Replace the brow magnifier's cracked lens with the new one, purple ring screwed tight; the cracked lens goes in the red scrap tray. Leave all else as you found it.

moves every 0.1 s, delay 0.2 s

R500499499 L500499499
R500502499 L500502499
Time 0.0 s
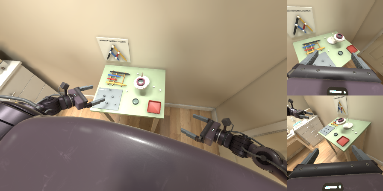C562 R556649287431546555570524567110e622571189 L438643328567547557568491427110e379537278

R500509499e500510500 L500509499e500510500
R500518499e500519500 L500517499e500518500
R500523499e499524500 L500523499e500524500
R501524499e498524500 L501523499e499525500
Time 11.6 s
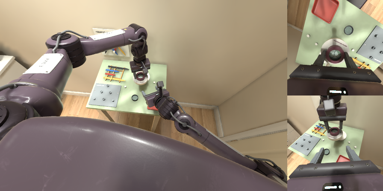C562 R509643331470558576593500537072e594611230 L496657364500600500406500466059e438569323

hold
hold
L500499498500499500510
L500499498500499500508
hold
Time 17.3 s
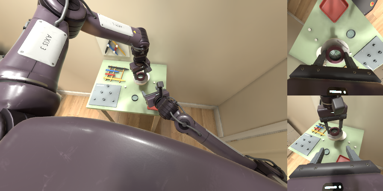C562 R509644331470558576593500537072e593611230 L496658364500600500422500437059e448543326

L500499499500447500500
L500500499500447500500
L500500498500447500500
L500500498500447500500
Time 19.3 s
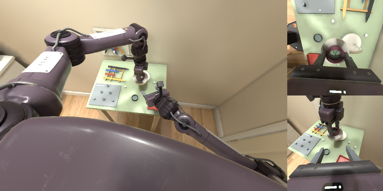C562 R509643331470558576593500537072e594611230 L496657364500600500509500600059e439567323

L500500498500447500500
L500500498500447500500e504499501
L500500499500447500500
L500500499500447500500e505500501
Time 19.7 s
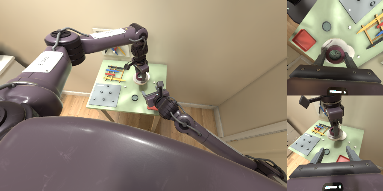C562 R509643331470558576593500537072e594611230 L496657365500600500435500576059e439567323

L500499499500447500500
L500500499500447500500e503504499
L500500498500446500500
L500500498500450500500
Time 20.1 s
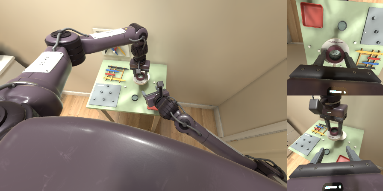C562 R509643331470558576593500537072e593611230 L496657365500600500400500505059e439567323

L500500498500470500500
L500500498500490500500
hold
hold
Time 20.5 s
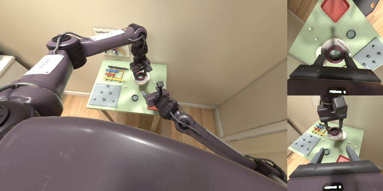C562 R509643331470558576593500537072e594611230 L496657365500600500414500449059e438570322

L500500499500500500510
L500500499500500500508
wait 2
L500499499500504500500
L500498498500523500500
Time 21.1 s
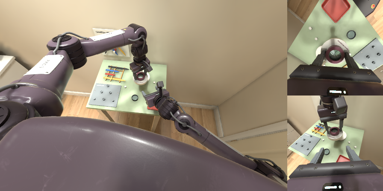C562 R509643331470558576593500537072e594611230 L496658365500600500414500449067e439570322

L500498498500543500500
L500499499500552500500e505489504
L500499499501554500500
L501498499501554500500
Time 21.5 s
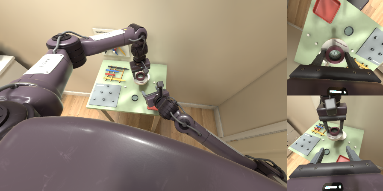C562 R509643331470558576593500537072e594611230 L496657364500600500402500481067e439569323

L500499499500553500500
L500499498500553500500
L500499499500554500500e505488502
L500499499500554500500
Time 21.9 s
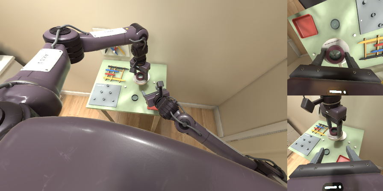C562 R509643331470558576593500537072e594611230 L496657364500600500419500558067e439564324

L500498499500553500500
L500499498500553500500
L500499498500554500500
L500499499501554500500e507486502
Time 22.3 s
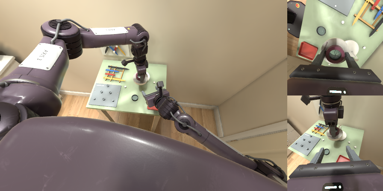C562 R509643331470558576593500537072e594611230 L496657365500600500487500599067e440559325

L500499499501554500500
L500499499500553500500
L500499498500553500500
L500499499500554500500
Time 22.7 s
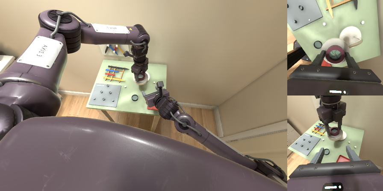C562 R509643331470558576593500537072e594611230 L496657365500600500564500577067e442554326

L500499499500554500500e511487502
L500499499500553500500e509491502
L500499499500553500500e506497501
L500499498500553500500e503501501
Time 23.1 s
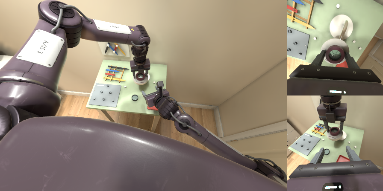C562 R509643331470558576593500537072e594611230 L496657364500600500600500505067e445548326

L500499498500554500500e502502501
L499499499500554500500e502503501
L500499499500553500500
L500499499500553500500e504500501
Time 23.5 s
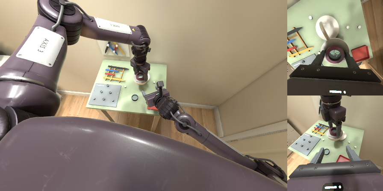C562 R509643331470558576593500537072e594611230 L496657364500600500573500431067e445547326

L500499498500554500500e502503500
L499499498500554500500e500503501
L500499499500554499500e501502500
L500500499500554500500
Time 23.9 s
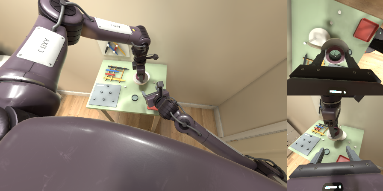C562 R509643331470558576593500537072e593611230 L496657364499600500499500400067e445547326

L500499499500552500500
L500499498500545500500
L500499499500537500500e513488499
L501499499500533500500e523479497
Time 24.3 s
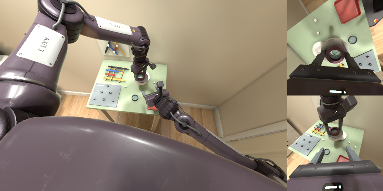C562 R509643331470558576593500537072e594611230 L496657364500600500421500438067e447544326

L500498499500522500500e521482497
hold
hold
hold
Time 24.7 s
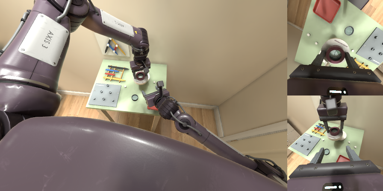C562 R509643331470558576593500537072e593611230 L496657365500600500403500474067e453536325

hold
hold
L500499498500500500460
L500499498500500500460
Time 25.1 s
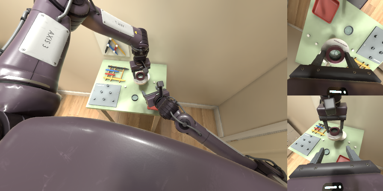C562 R509643331470558576593500537072e594611230 L496657365500600500404500474067e453536325

L500499499500500500460
hold
L500499499500500500490
L500499499500500500490
L500499499500492500490
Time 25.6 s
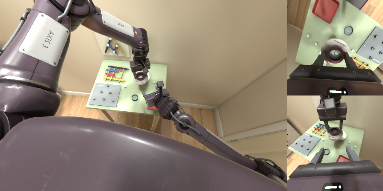C562 R509643331470558576593500537072e594611230 L496657364500600500404500474059e453537325

L500500499501471500500
L500499499501453500500e487520503
L500499499500447500500e483528503
L500499499500446500500
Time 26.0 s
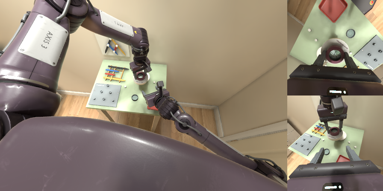C562 R509643331470558576593500537072e594611230 L496657365500600500415500447059e452538325

L500499499500446500500
L500499499500446499500
L500499499500446500500
L500499499500447500500
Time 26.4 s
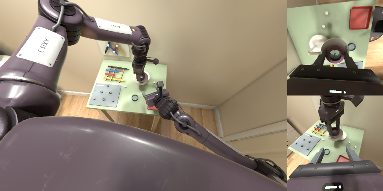C562 R509643331470558576593500537072e594611230 L496657364500600500481500402059e446547326

L500499498501447500500
L500499498501446500500e498509499
L500499498500446500500
L500499498500446500500
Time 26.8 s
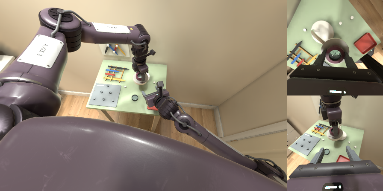C562 R509643331470558576593500537072e594611230 L496657364500600500559500419059e442553326

L500499498501446500500
L500500498500447500500
L500500498500447500500
L500499498500446500500
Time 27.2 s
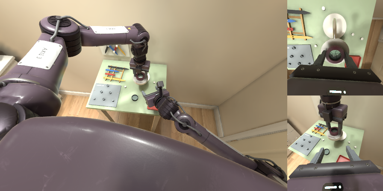C562 R509643331470558576593500537072e594611230 L496657364500600500599500488059e440558325

L500499498500446500500
L500499498500446500500
L500499498500446500500e503507499
L501499498500447500500
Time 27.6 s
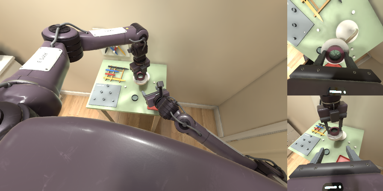C562 R509643331470558576593500537072e594611230 L496657364500600500577500564059e439563324

L501499498500447500500e505503500
L501499498500446500500
L501499498500446500500e504503500
L500500498500446500500e504499501
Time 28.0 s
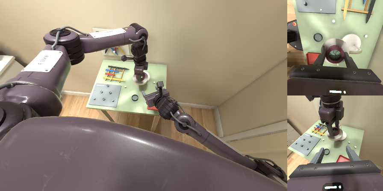C562 R509643331470558576593499537072e594611230 L496657364500600500506500600059e439566323

L500500499500446500500
L500499499500447500500e505501501
L500499499500447500500e504498501
L500499499500446500500e504498501
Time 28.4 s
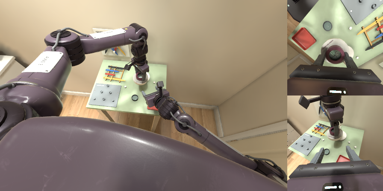C562 R509643331470558576593500537072e594611230 L496657365500600500431500572059e439567323

L500499499500446500500e503501500
L500499499500455500500
L500498499500476500500
L500496498500493500500
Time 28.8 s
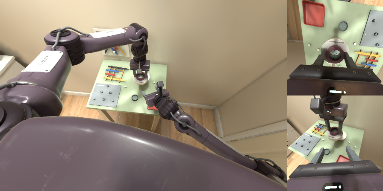C562 R509643331470558576593500537072e594611230 L496657365500600500400500501059e439566324

L500494498
L500493499
hold
hold
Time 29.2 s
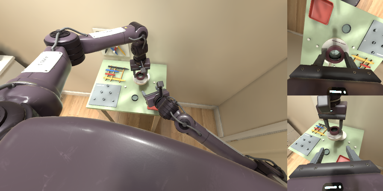C562 R509643331470558576593500537072e594611230 L496655364500600500401500488059e438567323

hold
L498485498e498490502
L492473498e491478503
L475476498e478474500
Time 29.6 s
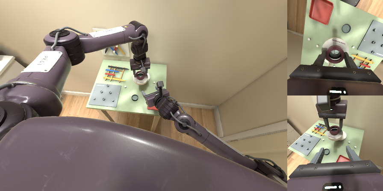C562 R509643331470558576593500537072e594611230 L496654364500600500401500488059e438566323

R499499500 L458487497e466482494
R494501511 L450494497e461492489
R489503524 L450498497e464496487
R485505535500500501500 L460500498
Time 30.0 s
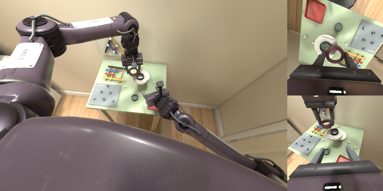C562 R509643332470558576593500537072e593611230 L483645364500600500401500488059e428557323

R483506541e470505529 L473500498
R483506543e468502531 L488499498
R485505540e470498531 L497498498
R488503531e476496525
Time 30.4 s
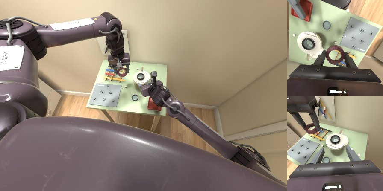C562 R502646348470558576593500537072e584613240 L468646364500600500401500488059e415556318

R492502520e482496517
R496500509
hold
hold
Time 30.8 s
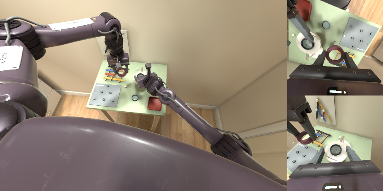C562 R497648361470558576593500537072e574612250 L467646363500600500401500488059e414556317

hold
hold
hold
R498505505500500500490
R496510511
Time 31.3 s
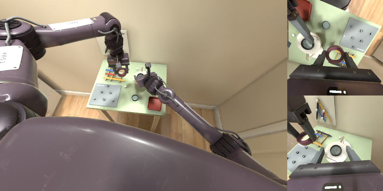C562 R497648361470558576593500537072e573612251 L467646363500600500401500488059e414556317

R496510510
R498510505
R499509502
R501508499
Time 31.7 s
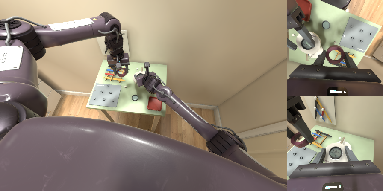C562 R496653366470558576593500537062e570611254 L467646363500600500401500488059e414556317

R501504498
hold
hold
R500499499500500500477
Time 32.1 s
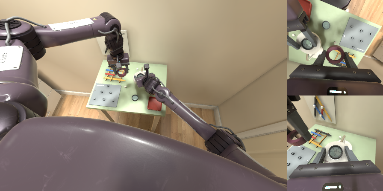C562 R495655366470558576593500537062e569611254 L467646363500600500401500488059e414556317

hold
R501499499
hold
hold
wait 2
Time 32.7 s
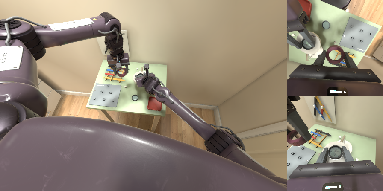C562 R496655366470558576593500537046e569611254 L467646363500600500401500488059e414556317

hold
R501499499500500500490
R501497498
R502487497
R504478493
R513481481501501500500
R522489468e525507476
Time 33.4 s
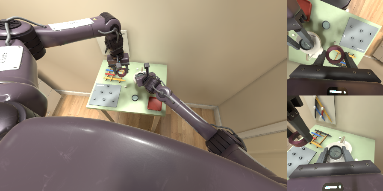C562 R496652365470558576593500537046e570611254 L467646363500600500401500488059e414556317

R527497461500502500500e528507469
R527505460e527504469
R524517464500502500500
R522528468500502500500
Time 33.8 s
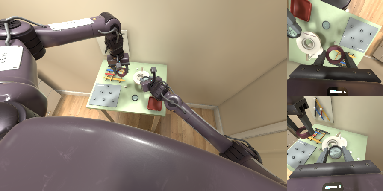C562 R507648350472558577594500535045e583613241 L467645363500600500401500488059e414556317

R519534473500502500500
R516539477500502500500
R514540480500502500500
R512536482
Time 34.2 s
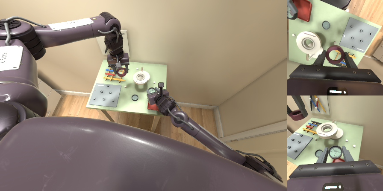C562 R514661339474558577595500532045e589613233 L467645364500600500401500488059e414556317

R510528485501501500500
R507519490
R504509495500501500500
hold
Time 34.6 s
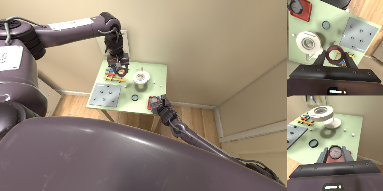C562 R519675333475557578595500530045e590614227 L467645364500600500401500488059e414556318

hold
hold
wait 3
R500498498
hold
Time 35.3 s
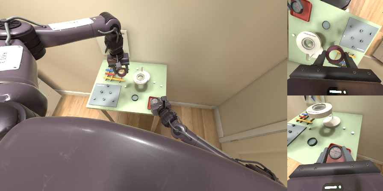C562 R519677332476558578596500530045e590614227 L467645364500600500401500488059e414556318

hold
R501500499
R501501499
R501506499
R501513499
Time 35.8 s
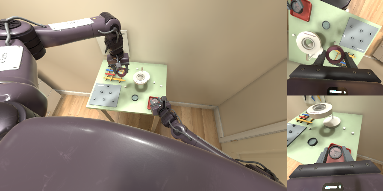C562 R519677332476558578596500530045e590614226 L467645364500600500401500488059e414556318

R501514499
R501512498
R500511498
R500510499500500500510
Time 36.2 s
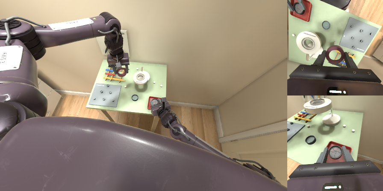C562 R519682332476558578595500530045e588615227 L467645364500600500401500488059e414556317

R501506499500500500507
hold
hold
hold
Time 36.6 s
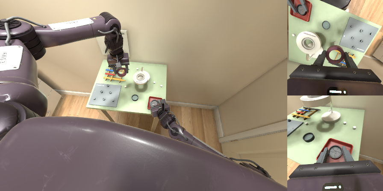C562 R519685332476558578595500530045e586616228 L467645364500600500401500488059e414556317

hold
hold
hold
R501487499e503499497
R498475499500499500519e506497497
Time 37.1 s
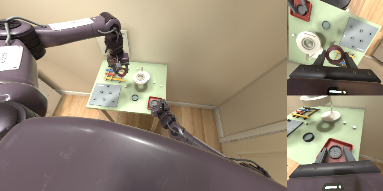C562 R519685332476558578595500530052e586616227 L467645364500600500401500488059e414556318

R487474501499497500500
R473480505499495499500
R461490508498494499500
R454499509497493499500
